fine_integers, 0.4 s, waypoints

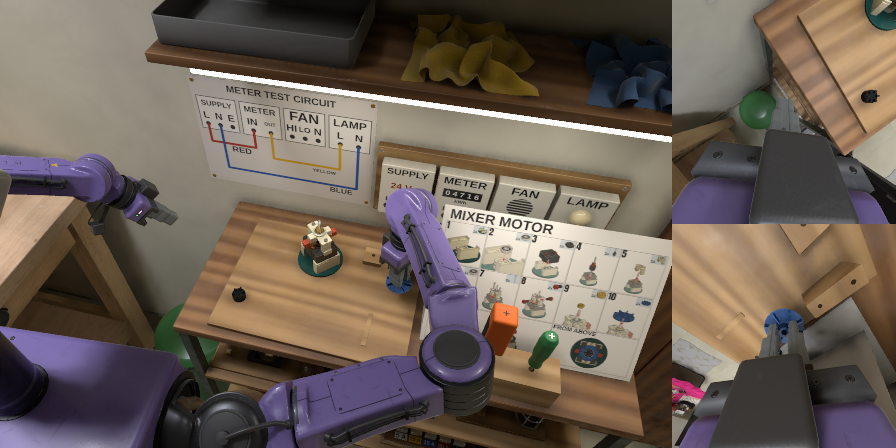R 506 -443 88, 0 0 -100, 81 -59 0, 14. L 559 83 127, 36 -40 -84, -75 -66 0, 0. Base. Camera -128 -403 947, 66 10 -74, 16 -99 0
50581,-44289,8831,-27987,-14228,-82,1412,55936,8299,12703,25645,-11621,7471,0,0,0,0

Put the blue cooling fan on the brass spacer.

54047,-35937,17087,-27963,-14233,16,3,55961,8339,12702,25643,-11617,7471,0,-4,5,-2
